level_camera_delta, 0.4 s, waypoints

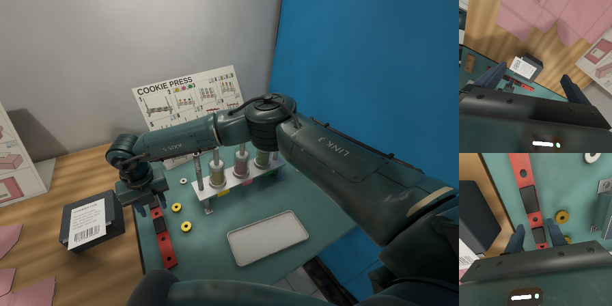R -214 466 296, 0 100 0, 88 0 48, 46. L -452 216 186, 0 100 0, -74 0 67, 110. Base. Head -19 41. Camera 511, 0 66 75, 100 0 0

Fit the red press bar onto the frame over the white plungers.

R499531503500500500500 L500500500 B500500500 E499500
